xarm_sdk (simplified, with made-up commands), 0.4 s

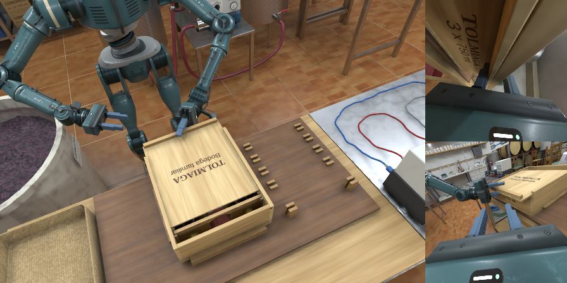R 490 -122 163, 50 86 -13, 86 -51 0, 40. L 625 47 132, 78 -62 0, 0 0 100, 30. Base. Camera 1290 -36 876, -61 18 -77, 39 92 -9
right.set_servo_cartesian([490.4, -122.2, 163.3, -178.4, -82.7, 58.0])
right.set_gripper_position(308)
left.set_servo_cartesian([625.3, 46.6, 132.2, 90.1, 0.1, 51.5])
left.set_gripper_position(230)
base.move(0.0, 0.0, 0.0)

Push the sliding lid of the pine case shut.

right.set_servo_cartesian([490.0, -122.3, 163.4, -178.0, -82.7, 57.6])
left.set_servo_cartesian([599.9, 52.1, 133.9, 90.1, 0.0, 51.4])
